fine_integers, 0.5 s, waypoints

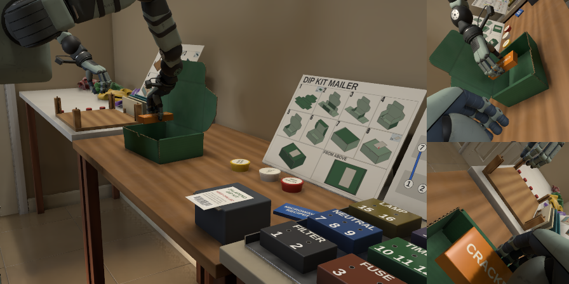R 473 15 915, 1 0 -100, -7 100 0, 44, tips 12 10 104, 17 67 105, 3 67 105, -10 67 102. L 356 257 981, 8 -10 -99, -57 81 -13, 20, tips 13 -23 104, 17 -55 105, 3 -56 106, -11 -56 102. Base. Camera -124 -1331 1198, 51 83 -25, 85 -52 0
47253,1494,91529,-1049,31292,32,4425,1185,1023,10421,1745,6684,10505,319,6732,10514,-1008,6732,10208,35617,25712,98131,-9403,29454,-1927,1987,1266,-2300,10419,1744,-5527,10500,313,-5568,10560,-1076,-5605,10221,0,0,0

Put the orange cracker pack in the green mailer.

48215,1163,85924,-913,31306,13,2966,1386,3223,10021,1683,5472,10331,401,6098,10353,-1061,6370,10136,35671,25785,98071,-9411,29465,-1937,1968,1308,-2331,10488,1742,-5533,10498,310,-5562,10563,-1078,-5650,10224,2,-5,0
